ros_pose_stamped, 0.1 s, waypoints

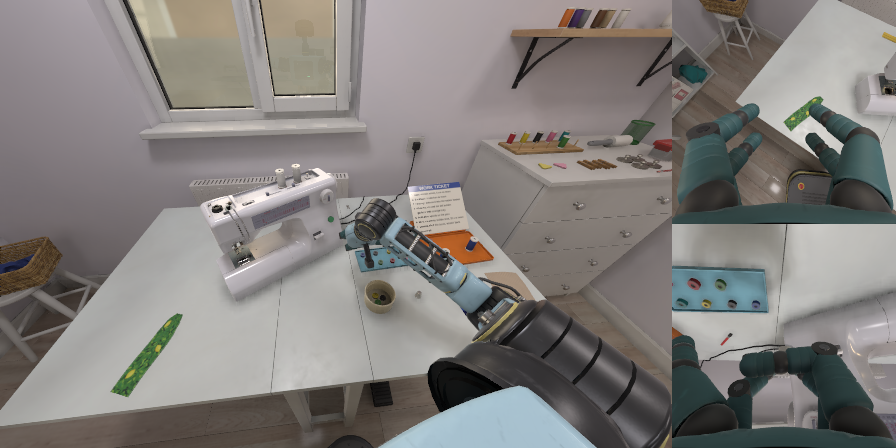R 492 -368 890, 51 -19 -84, 37 93 1, 54, tips 18 -92 115, 19 -21 84, -19 10 130, -19 -8 130. L 473 290 1079, 64 5 -77, 8 -100 0, 51, tips 19 34 131, 19 -33 131, -19 -33 131, -19 33 131. Base. Head -34 40. Camera 123 -48 1374, 63 -43 -65, -57 -82 0
right_pose: {position: {x: 0.4916, y: -0.3682, z: 0.8902}, orientation: {x: 0.181, y: 0.942, z: -0.048, w: 0.279}}
right_gripper: {position: 0.0544}
right_thumb: {thumb_x: 0.0181, thumb_y: -0.0917, thumb_z: 0.1150}
right_index: {index_x: 0.0186, index_y: -0.0211, index_z: 0.0845}
right_middle: {middle_x: -0.0186, middle_y: 0.0100, middle_z: 0.1303}
right_ring: {ring_x: -0.0186, ring_y: -0.0079, ring_z: 0.1305}
left_pose: {position: {x: 0.4735, y: 0.2903, z: 1.0795}, orientation: {x: -0.939, y: -0.040, z: -0.341, w: 0.013}}
left_gripper: {position: 0.0508}
left_thumb: {thumb_x: 0.0190, thumb_y: 0.0336, thumb_z: 0.1309}
left_index: {index_x: 0.0186, index_y: -0.0334, index_z: 0.1309}
left_middle: {middle_x: -0.0186, middle_y: -0.0333, middle_z: 0.1309}
left_ring: {ring_x: -0.0186, ring_y: 0.0334, ring_z: 0.1311}
base: {forward: 0.0000, left: 0.0000, turn_left: 0.000}
head: {pan: -0.601, tilt: 0.701}

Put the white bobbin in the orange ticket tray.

right_pose: {position: {x: 0.4651, y: -0.4349, z: 0.8837}, orientation: {x: 0.190, y: 0.940, z: -0.056, w: 0.279}}
right_gripper: {position: 0.0543}
right_thumb: {thumb_x: 0.0181, thumb_y: -0.0914, thumb_z: 0.1155}
right_index: {index_x: 0.0186, index_y: -0.0208, index_z: 0.0843}
right_middle: {middle_x: -0.0186, middle_y: -0.0016, middle_z: 0.1246}
right_ring: {ring_x: -0.0186, ring_y: 0.0047, ring_z: 0.1247}
left_pose: {position: {x: 0.4730, y: 0.2905, z: 1.0796}, orientation: {x: -0.940, y: -0.040, z: -0.339, w: 0.016}}
left_gripper: {position: 0.0515}
left_thumb: {thumb_x: 0.0190, thumb_y: 0.0340, thumb_z: 0.1310}
left_index: {index_x: 0.0186, index_y: -0.0341, index_z: 0.1313}
left_middle: {middle_x: -0.0186, middle_y: -0.0337, middle_z: 0.1312}
left_ring: {ring_x: -0.0186, ring_y: 0.0335, ring_z: 0.1313}
base: {forward: -0.0001, left: -0.0003, turn_left: -0.001}
head: {pan: -0.595, tilt: 0.700}
